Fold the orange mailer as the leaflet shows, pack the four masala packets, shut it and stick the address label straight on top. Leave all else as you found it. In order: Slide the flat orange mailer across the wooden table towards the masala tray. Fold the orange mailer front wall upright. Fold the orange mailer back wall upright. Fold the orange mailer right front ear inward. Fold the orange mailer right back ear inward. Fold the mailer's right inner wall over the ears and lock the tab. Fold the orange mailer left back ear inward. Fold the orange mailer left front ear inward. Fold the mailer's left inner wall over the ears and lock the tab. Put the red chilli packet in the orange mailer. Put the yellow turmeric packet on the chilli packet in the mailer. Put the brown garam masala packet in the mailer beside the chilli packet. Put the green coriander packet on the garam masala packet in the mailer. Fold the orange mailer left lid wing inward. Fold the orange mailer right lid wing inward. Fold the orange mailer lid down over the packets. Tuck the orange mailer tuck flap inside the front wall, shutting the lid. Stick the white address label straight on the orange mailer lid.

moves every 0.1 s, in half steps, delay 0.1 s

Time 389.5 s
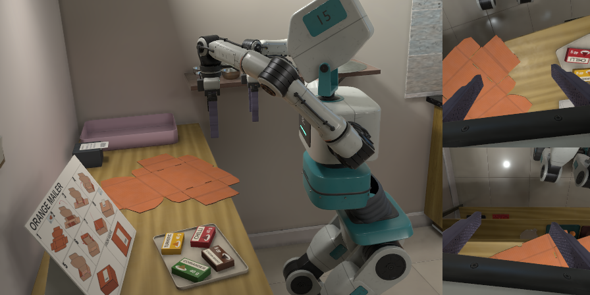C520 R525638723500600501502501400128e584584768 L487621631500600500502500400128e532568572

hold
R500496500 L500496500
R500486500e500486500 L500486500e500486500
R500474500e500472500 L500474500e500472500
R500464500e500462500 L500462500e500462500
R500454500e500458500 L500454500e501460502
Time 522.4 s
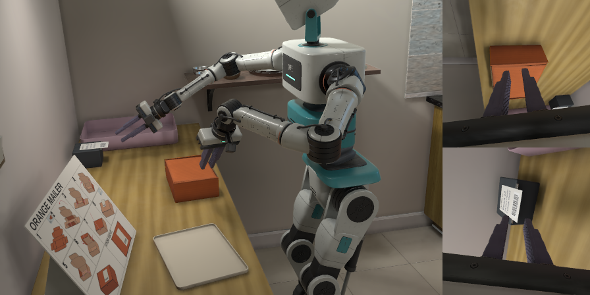C520 R381659745412545486544589507028e505601779 L479651629468581549411492455022e559607549

hold
hold
R500500500
R490504498
R473512494
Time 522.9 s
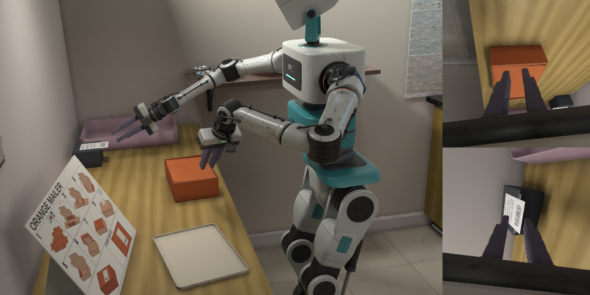C520 R379660746410542486542591506028e505603777 L479651629468581549411492455022e558607549

R464516489
R464516492
R468514493
R473512494
R480506496501500502500
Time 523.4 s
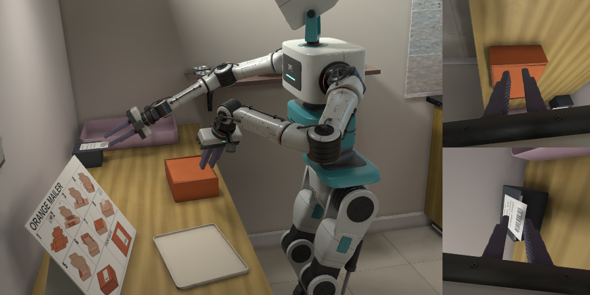C520 R371663744410542486542591506028e499605766 L479651629468581549411492455022e558607549

R485506497501500502472
hold
hold
hold
hold
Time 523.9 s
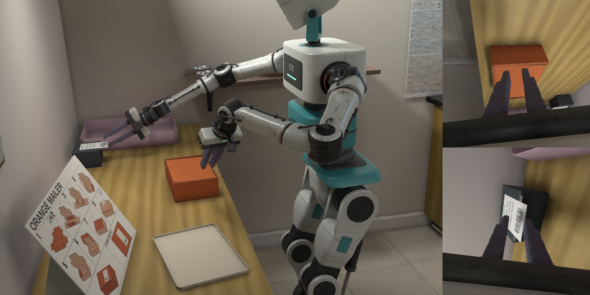C520 R370664744411543486542590507007e498606762 L480650629468581549411492455022e559607549

R489500496
hold
hold
hold
hold
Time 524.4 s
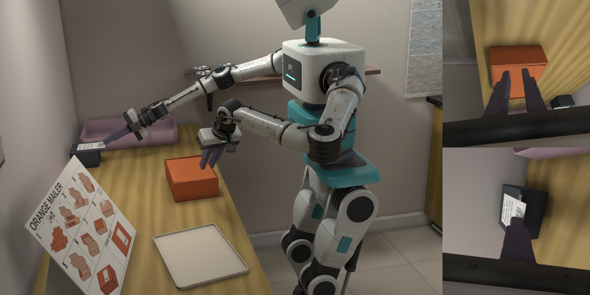C520 R368664743410542486541591506000e497606760 L479651629468581549411492455022e558607549

hold
R497478500
R492458499
R489448499
R486450496
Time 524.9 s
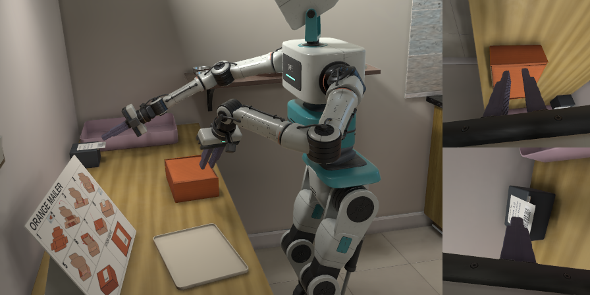C520 R367657743410542486541591506000e496599761 L479651629468581549411492455022e558607549

R487446498
R494444500
R510448494
R525458483500500497500
R546476465500498494500
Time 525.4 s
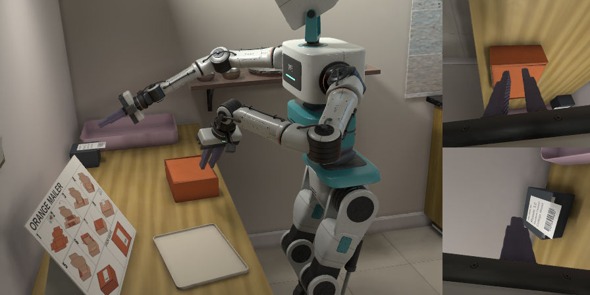C520 R367644742410542486542591506000e495588762 L479651629468581549411492455022e558607549

R567490449502498493500
R576496442502498493500
R577498439501498492500e522482537
R575500437501498492500e516492528
R577502439502498490500
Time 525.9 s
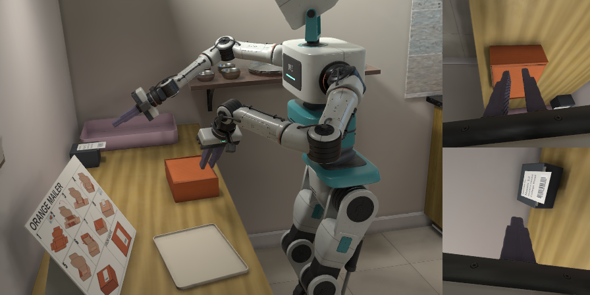C520 R386641728414548486547588508000e501579774 L479651629468581550411492455022e559607549

R577500439502496490500
R575498440501496492500
R575502440501498492500
R577502439501498492500
R575500437502498493500
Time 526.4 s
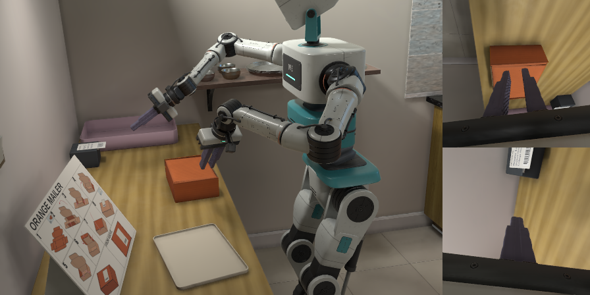C520 R409641709418556484555583510000e503575777 L479651629468581549411492455022e558607549

R577500439502498493500e491482481
R577500439502498490500
R575500440502498490500
R575500440501498492500
R575500440501498492500
